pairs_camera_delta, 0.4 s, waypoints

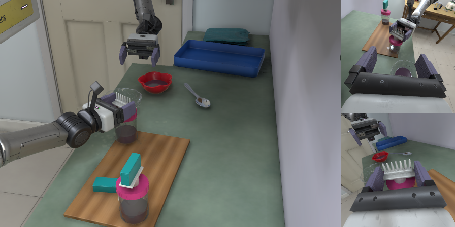R -141 -27 1100, 65 -40 64, 76 34 -56, 71. L -105 -174 1221, -17 72 -67, -98 -9 16, 94. Base. Camera 690, -1 -85 -53

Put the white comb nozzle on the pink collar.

R: position x=+0 y=+0 z=+0 rotation rx=-0.2 ry=+0.0 rz=+0.1 grip=+17 | L: position x=+0 y=+0 z=+0 | base forward=+0 left=+0 turn_left=+0.0
